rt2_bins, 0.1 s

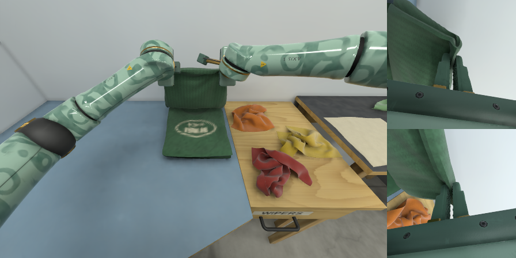R 734 -108 1086, 90 0 -43, 43 1 90, 6. L 733 88 1085, 90 0 -44, 44 -1 90, 7. Base. Head 0 43. Camera 185 0 1293, 73 0 -68, 0 -100 0

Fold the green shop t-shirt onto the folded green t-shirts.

0 123 128 123 128 129 128 242 123 128 123 128 129 129 245 128 128 128 128 128
